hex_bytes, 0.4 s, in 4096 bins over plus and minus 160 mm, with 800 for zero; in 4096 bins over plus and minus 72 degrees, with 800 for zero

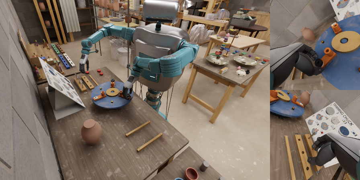R -399 594 1020, 0 100 0, -29 0 -96, 36, tips 15 21 124, 24 73 125, 6 72 126. L -25 587 710, 0 100 1, 51 -1 86, 37, tips 15 -21 124, 24 -73 125, 6 -73 125. Base. Camera 706, 2 61 79, 100 -3 0

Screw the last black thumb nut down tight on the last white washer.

9687F583C8017FE6D56B68007B380080084D80080084D80081C60167880180082C2EE8058E180180372A801801723801800800800
